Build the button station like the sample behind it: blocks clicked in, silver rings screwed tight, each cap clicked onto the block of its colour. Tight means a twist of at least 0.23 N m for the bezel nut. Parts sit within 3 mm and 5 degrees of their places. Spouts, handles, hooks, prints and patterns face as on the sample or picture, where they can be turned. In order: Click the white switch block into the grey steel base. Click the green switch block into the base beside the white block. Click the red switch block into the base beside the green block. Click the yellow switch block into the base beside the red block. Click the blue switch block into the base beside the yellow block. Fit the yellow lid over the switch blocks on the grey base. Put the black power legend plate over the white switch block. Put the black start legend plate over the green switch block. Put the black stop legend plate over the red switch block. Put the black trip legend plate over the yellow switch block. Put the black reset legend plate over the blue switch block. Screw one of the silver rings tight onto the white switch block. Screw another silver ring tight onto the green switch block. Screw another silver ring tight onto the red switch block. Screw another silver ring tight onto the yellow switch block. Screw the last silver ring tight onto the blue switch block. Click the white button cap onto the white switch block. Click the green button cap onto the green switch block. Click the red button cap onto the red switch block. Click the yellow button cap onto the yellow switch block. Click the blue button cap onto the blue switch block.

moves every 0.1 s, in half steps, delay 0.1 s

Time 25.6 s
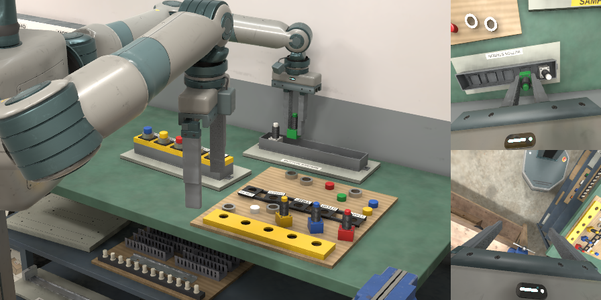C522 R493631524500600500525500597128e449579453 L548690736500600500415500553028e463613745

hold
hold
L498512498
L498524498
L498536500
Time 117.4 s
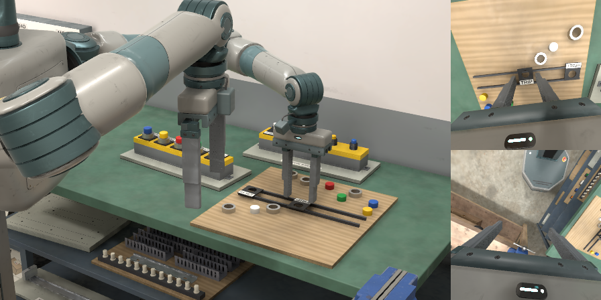C522 R493631524500600500525500597128e448578453 L544698649500600500414500550053e496624719

L498524500
hold
hold
hold
L498502500500500500460
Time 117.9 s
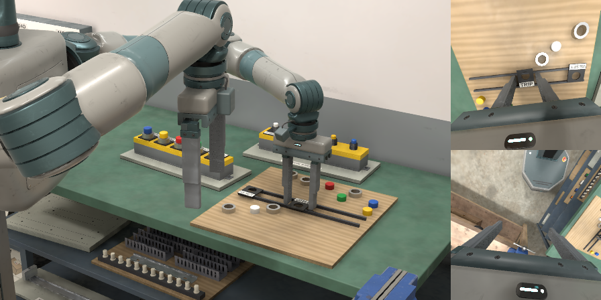C522 R493631524500600500525500597128e448578453 L544702650500600500414500550053e496626719

L498502500500500500460
L500502500500500500460
L500502500500500500490
L500502500500500500490
L500502500500500500490
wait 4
L498482500
L498460500
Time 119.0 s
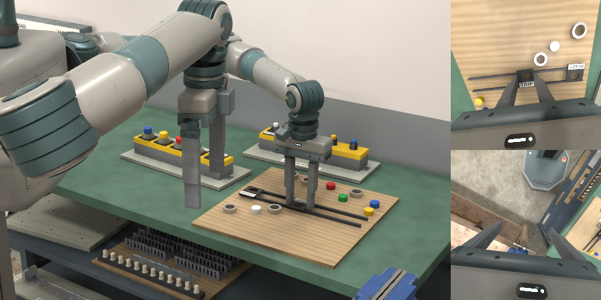C522 R493631524500600500525500597128e448578453 L545702650500600500414500551042e496626719

L500424504500504498500
L499396508500508498500
L502380516500520500500
L506382523500532500500e497448508
L511406531500542502500e497458506
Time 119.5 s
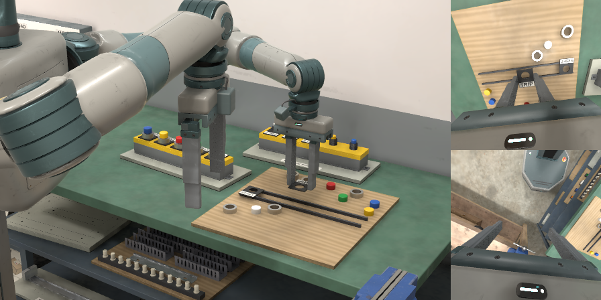C522 R493631524500600500525500597128e448577453 L545685651500600500417500556042e495618721

L513434535500548500500
L513464537500550500500
L513482537502550500500
L511492537502548500500
L513496537502548500500
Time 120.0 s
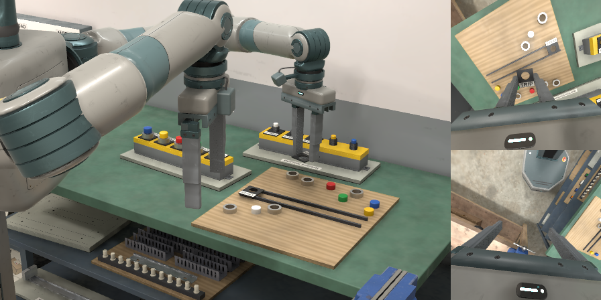C522 R493631524500600500525500597128e448578453 L548674659500600500441500581042e493614724

L513498537500548500500
L513498537500550500500
L513498537500550498500
L513498537500550498500
L513498537500550498500
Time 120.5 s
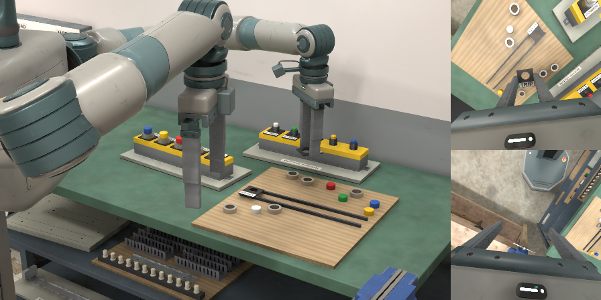C522 R493631524500600500525500597128e448578453 L551674666500600500470500595042e491615726

L513498535500550500500
L513498535502550500500
L513496537502550500500e495492506
L513496537502548498500
L513496537500548498500
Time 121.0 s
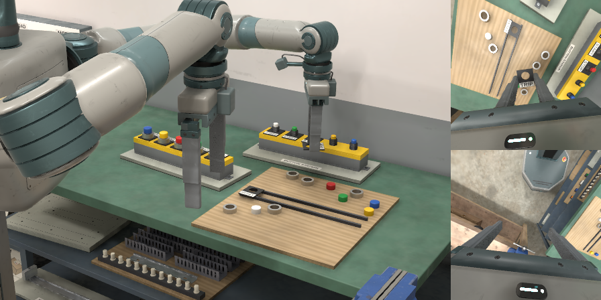C522 R493631524500600500525500597128e448578453 L554674674500600500506500600042e489615728

L511498535500550500500
L513498535500550500500
L513498535500550500500
L513496537500550498500
L513496537500550498500
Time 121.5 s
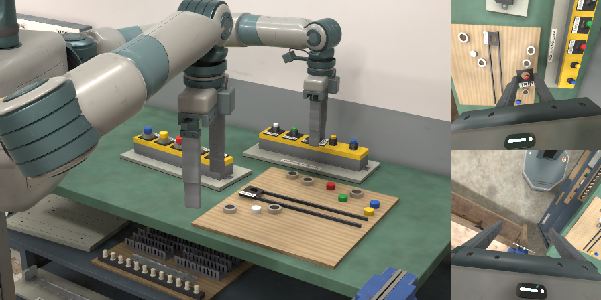C522 R493631524500600500525500597128e448578453 L557674682500600500540500592042e487614729

L513496537502550498500
L513498537502548500500
L513498535502550500500
L513498535500550500500
L511498535500550500500
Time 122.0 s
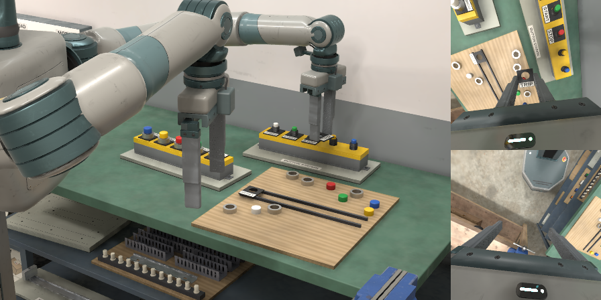C522 R493631524500600500525500597128e448578453 L561674690500600500573500569042e486614730

L511496537500550500500
L511496537500550500500e500494500
L513496537500550498500
L513498535502548498500
L513498535502548498500
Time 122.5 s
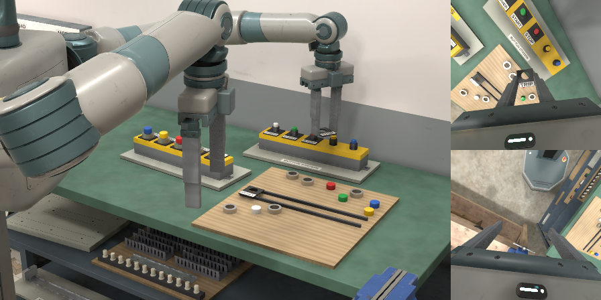C522 R493631524500600500525500597128e448578453 L564674698500600500592500539042e485613731

L513498535502550500500
L513496535500550500500
L513496537500550500500
L513496537500550498500
L513498537500550498500
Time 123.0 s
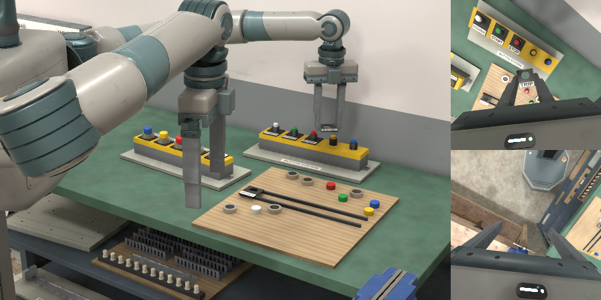C522 R493631524500600500525500597128e448578453 L567674705500600500600500507042e485614731

L513498535500550500500
L513500535502550500500
L513502535502550500500
L511510537502548498500
Re504502502 L511522535500546498500e509502493
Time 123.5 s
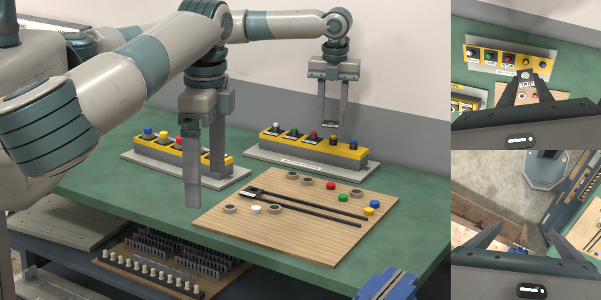C522 R493631524500600500525500597128e448578453 L570674713500600500596500471042e486614730

L509534531500542498500
L506540523500530500500
L503540510
L500528504
L498514500500504500500
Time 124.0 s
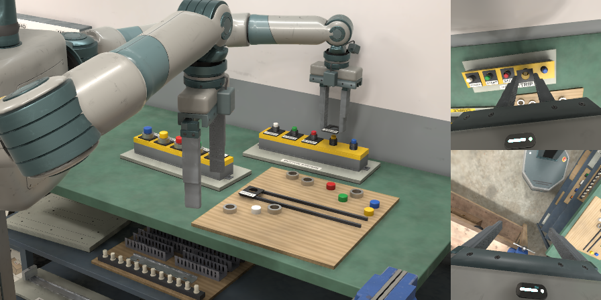C522 R493631524500600500525500597128e448578453 L572682719500600500585500447042e487616729

L496502498500502500500
L496498498
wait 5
L496496498
hold
hold
L498496498
hold
hold
L496508498
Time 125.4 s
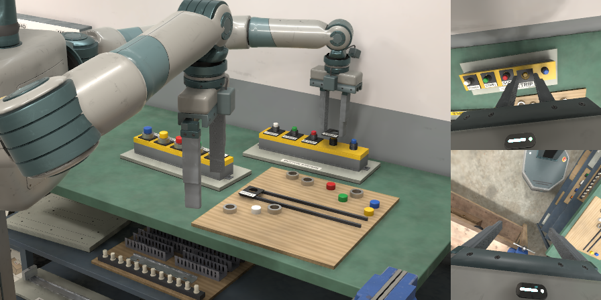C522 R493631524500600500525500597128e448578453 L572683719500600500584500446042e487616729

L496518498
L496524498
L498522498
L498520498
L496520498
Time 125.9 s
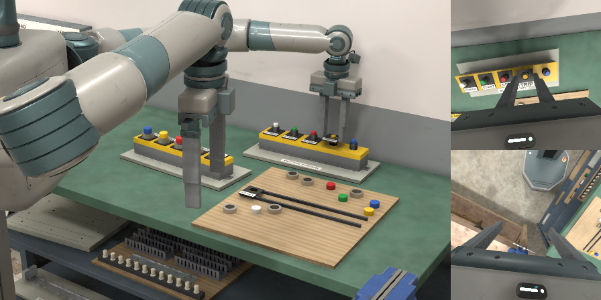C522 R493631524500600500525500597128e448578453 L572688719500600500584500446042e487618729

L496520498
L498516498
L498510498
hold
hold
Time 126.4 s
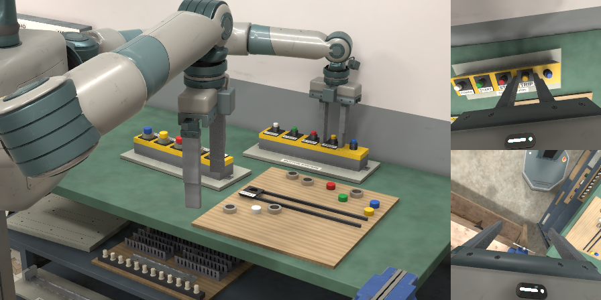C522 R493631524500600500525500597128e448578453 L572691719500600500584500446042e487619729

hold
L498498500500500500510
L498498500500500500505
hold
hold
L496488498
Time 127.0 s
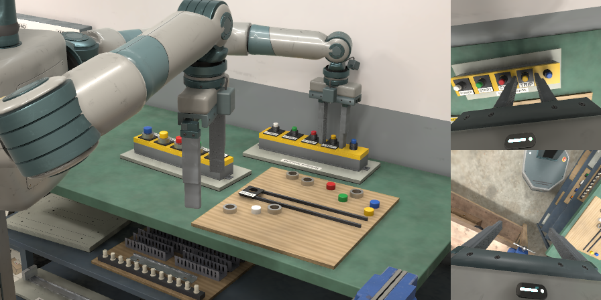C522 R493631524500600500525500597128e448578453 L572691719500600500584500446047e487619729

L496470498
L494442495500496500500
L491414491500488498500
L481408484500476498500
L474424477500464500500e489472511
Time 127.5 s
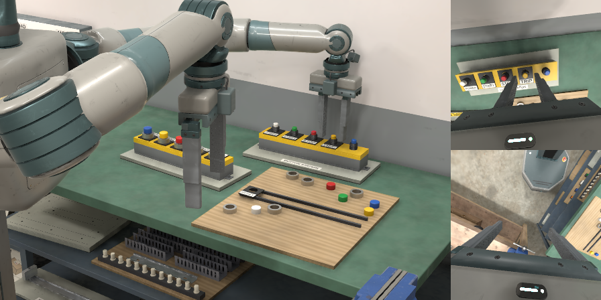C522 R493631524500600500525500597128e448578453 L572684718500600500586500448047e487617729

L468450473500454500506
L467472471500450502500
L465486469500448502500
L465494471500448502500
L465496469500450500500
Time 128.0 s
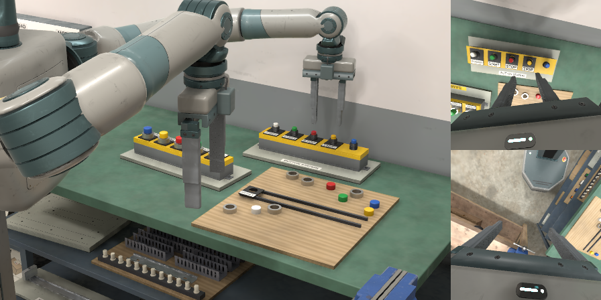C522 R493631524500600500525500597128e448578453 L566674713500600500597500477053e483613733

L465496469500450500500
L465496469500450500500
L465496469498448500500
L465498469498448500500
L465498469500448500500
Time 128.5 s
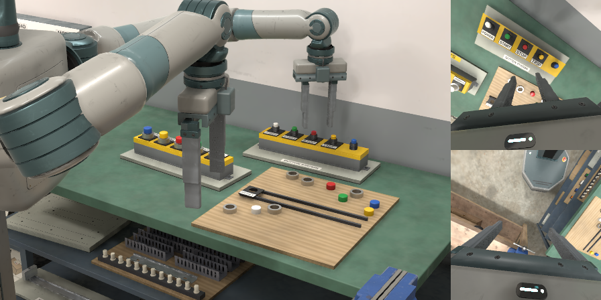C522 R493631524500600500525500597128e448578453 L559674707500600501599500513053e479614736

L465498469500448500500
L465496469500450500500
L465496469498450500500
L465496469498450502500e495494506
L465498469500448502500
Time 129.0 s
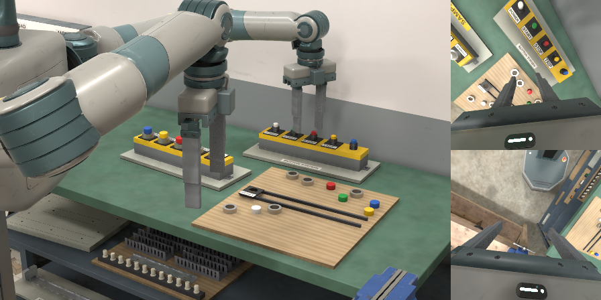C522 R493631524500600500525500597128e448578453 L552674701501600501587499549053e476614738

L465498469500448500500
L465498469500448500500
L465498469500450500500
L465498469500450500500
L465498469500448500500
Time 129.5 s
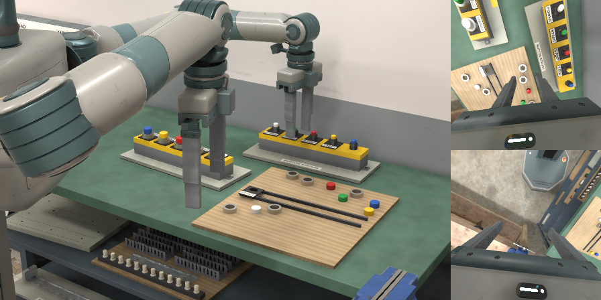C522 R493631524500600500525500597128e448578453 L546674695500600500564499577053e473613740

L465496471498448500500
L465496471498448502500
L465496469498450502500
L465498469500450502500
L465498469500450500500
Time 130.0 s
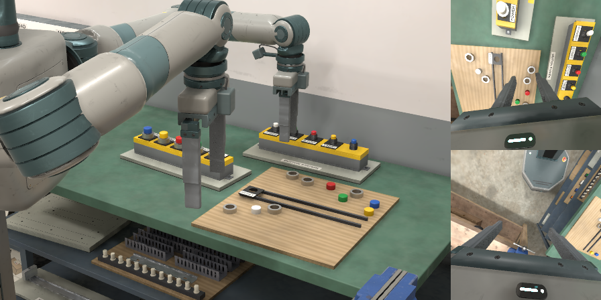C522 R493631524500600500525500597128e448578453 L539674689500600500531500595053e471614741

L467498469500448500500
L465498469500448500500
L465498469500448500500
L465498469500448500500
L465498469500448500500
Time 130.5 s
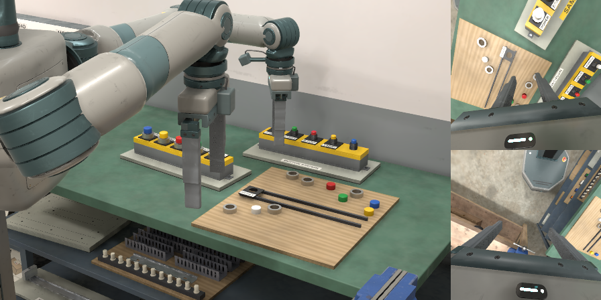C522 R493631524500600500525500597128e448578453 L532674682500600500495500600053e471614741

L465496469500450500500e504494498
L465496469500450500500
L467496469498450500500
L465500469498448500500
L465502469500448500500
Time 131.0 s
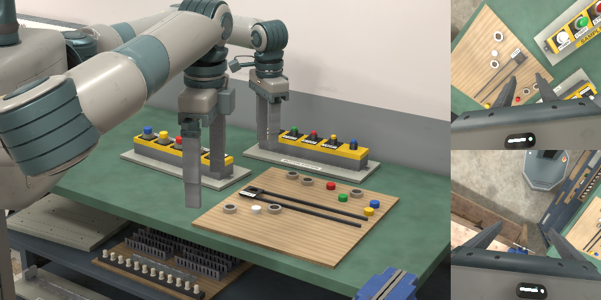C522 R493631524500600500525500597128e449577453 L525674676500600500459500591053e471613741

L465508471500448502500
L465524469500450502500
L465548469500450500500
L470576473500456500500
L476600480498466500500
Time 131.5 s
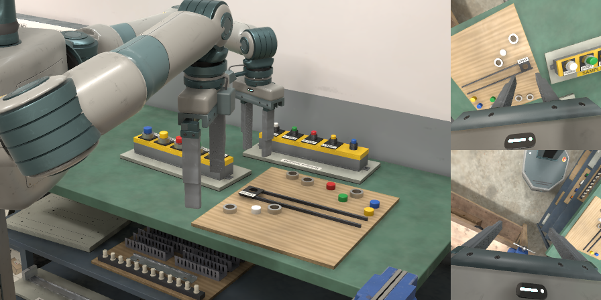C522 R493631524500600500525500597128e449577453 L519677670500600500429500570053e472614740

L483600486498478500500
L489584493e507516495
L494554495e507512495
Le507502495
hold
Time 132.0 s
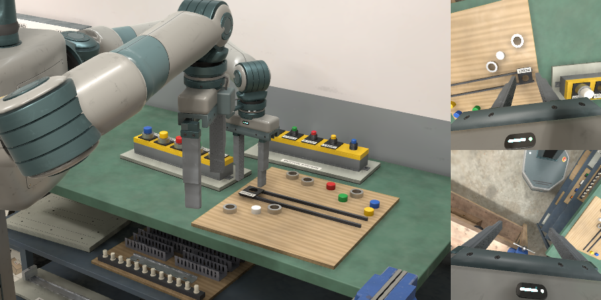C522 R493631524500600500525500597128e448578453 L516696667500600500418500557053e472619740

L498500500
hold
hold
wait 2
L500508498500498500500
L502520498502496500500
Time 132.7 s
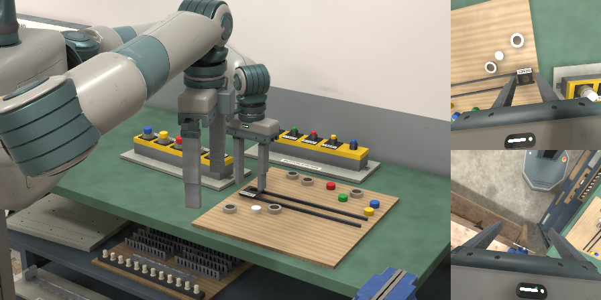C522 R493631524500600500525500597128e449577453 L516697667500600500418500557053e472619740

L502526498
L502524498
L500514498
hold
hold
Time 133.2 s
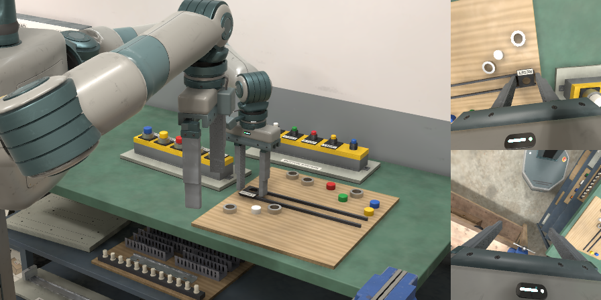C522 R493631524500600500525500597128e449577453 L516702667500600500417499556053e473620739

L498500498500500500460
L498500498500500500460
L496500500500500500490
L496500500500500500490
L496500500500500500490
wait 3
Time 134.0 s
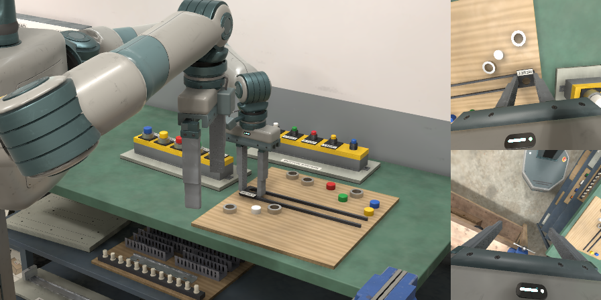C522 R493631524500600500525500597128e449577453 L516702667500600500417500556042e473620739

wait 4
L498482500
L500460500
L508424505
L519398512
L540386528
L562392542
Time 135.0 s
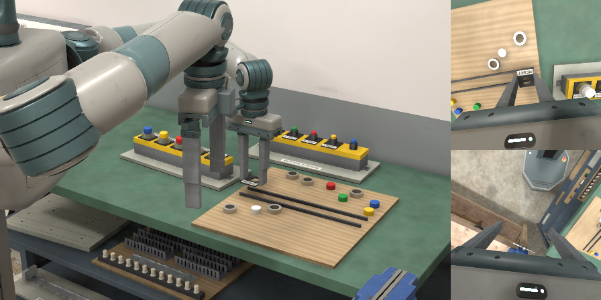C522 R493631524500600500525500597128e449577453 L518692668500600500417500556042e472618740

L585412556
L601434564500498500500
L612456571
L616474575
L619486577502498498500e543496472
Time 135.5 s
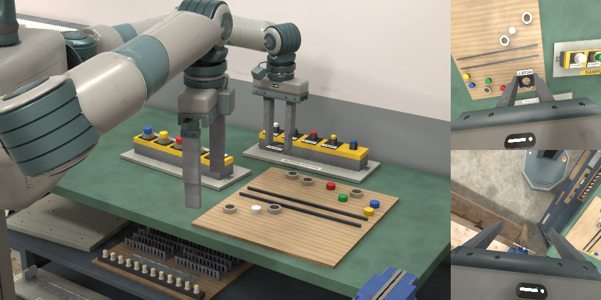C522 R493631524500600500525500597128e449577453 L535675679499600499417500555042e475614739

L619494579e547496466
L619498577e554496459
L621502578502498496500
L621506578
L619512577
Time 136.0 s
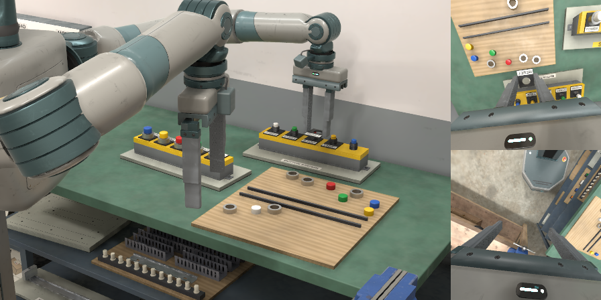C522 R493631524500600500525500597128e448578453 L560674695499600499416500554042e484613732

L610524572504498498500
L597536563
L566544544
L536544523
L513530509
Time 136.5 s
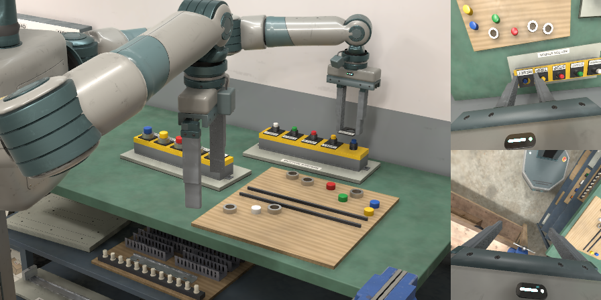C522 R493631524500600500525500597128e448577453 L582679709498600499415499553042e498615718

hold
L498502500500500498500
hold
hold
hold
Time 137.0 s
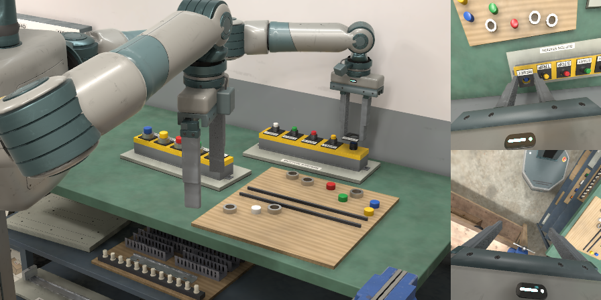C522 R493631524500600500525500597128e448577453 L584683711500600500415500553042e499617716

L498508498
L496518500
L496524498
L496524500
L498520498
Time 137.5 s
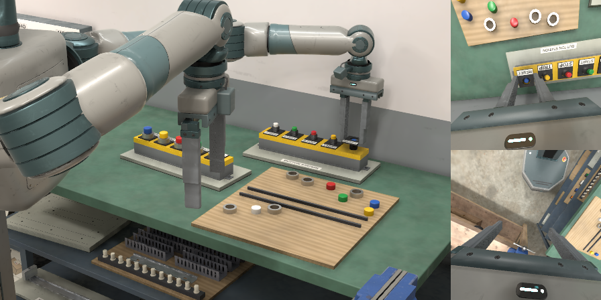C522 R493631524500600500525500597128e448577453 L584686711500600500415500553042e499618716

L498520498
L498518498
L496516500
L496510500
hold
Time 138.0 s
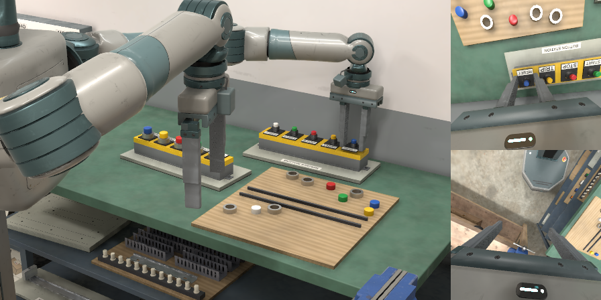C522 R493631524500600500525500597128e448577453 L584691711500600500415500553042e499620716

hold
hold
hold
L496498498500498500510
L496498498500498500505
L498496498
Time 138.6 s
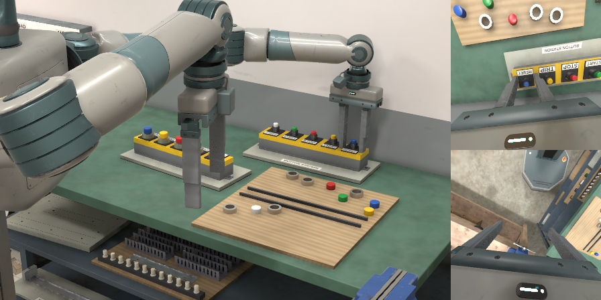C522 R493631524500600500525500597128e448577453 L584691711500600500415500553053e499620716

L498482498e505488492
L496462498
L488432495500496500500
L475412490500490500500
L450416479500478500500
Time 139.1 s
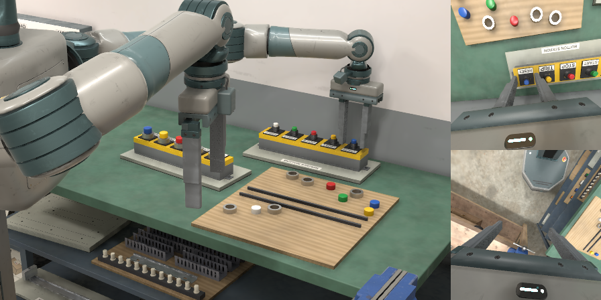C522 R493631524500600500525500597128e448577453 L584687711500600500415500552047e499618717

L426438471500466500500
L411464466500456500500
L405482463500452500500
L403494461500452502500e441496553
L403498459498452502500
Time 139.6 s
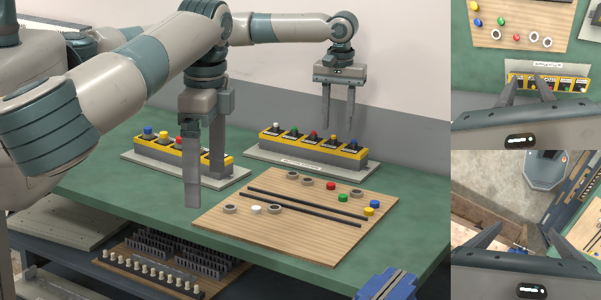C522 R493631524500600500525500597128e448577453 L571675706501600501405500531047e488614728

L403504459498452502500
L403514461498452502500
L407540463498456502500
L417568466498460502500
L438592472498470502500
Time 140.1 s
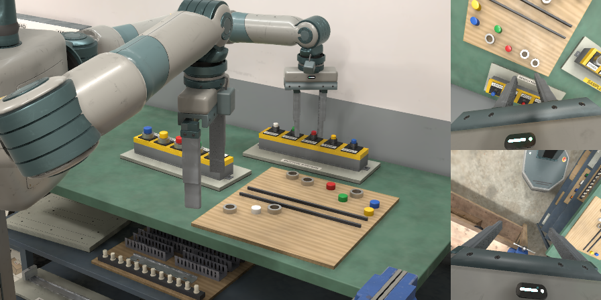C522 R493631524500600500525500597128e448578453 L551677698501600501400501498047e476614738

L459598482
L479584490500492500500
L490562497500496500500
L496534498
hold
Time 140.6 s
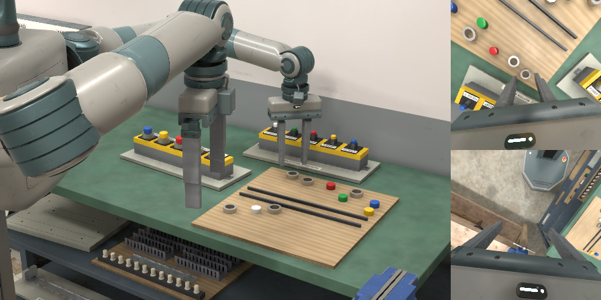C522 R493631524500600500525500597128e448578453 L543695694500600500401500484047e472619740

hold
hold
L498510496
L500524496
L500532496
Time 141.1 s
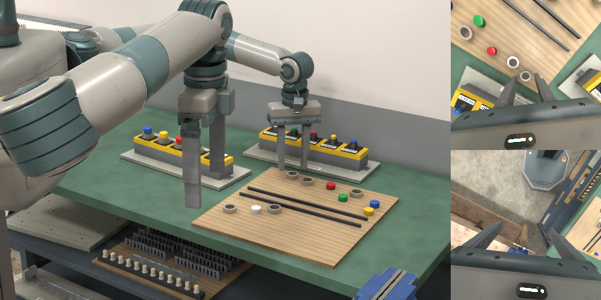C522 R493631524500600500525500597128e448577453 L543698694500600500401500484047e472619740

L498528496
L498518498
hold
hold
L496498498500500500460
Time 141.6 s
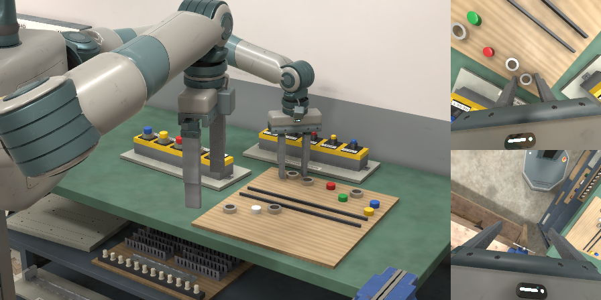C522 R493631524500600500525500597128e448577453 L544703694500600500401500484047e473621739

L496498498500500500460
L496496498500500500461
hold
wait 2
L498480500
L498456500
